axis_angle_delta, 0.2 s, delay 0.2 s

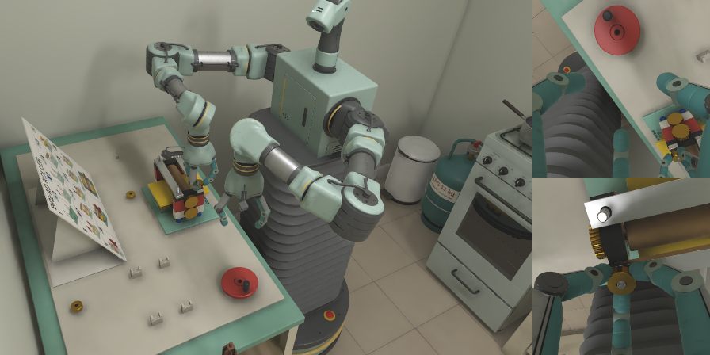R 408 -17 971, 0 0 -100, -68 -73 0, 21, tips 0 -18 146, 18 8 146, -15 10 146. L 401 232 1054, 0 0 -100, 100 -1 0, 78, tips 0 47 146, 40 -24 147, -41 -23 147. Base. Camera 828 930 1847, -44 -64 -63, -86 50 9

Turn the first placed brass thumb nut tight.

right position: -0.1 -0.1 0.1; rotation: 0.00 0.00 -1.00 53.8; gripper: 0.7; thumb: 0.0 1.1 -0.5; index: -1.5 -0.3 -0.7; middle: 1.2 -0.9 -0.7
left position: 0.0 0.0 0.0; rotation: 0.99 -0.11 -0.12 0.1; gripper: 7.8; thumb: 0.0 0.0 0.0; index: 0.0 0.0 0.0; middle: -0.1 0.0 0.0
base: 0.0 0.0 0.0
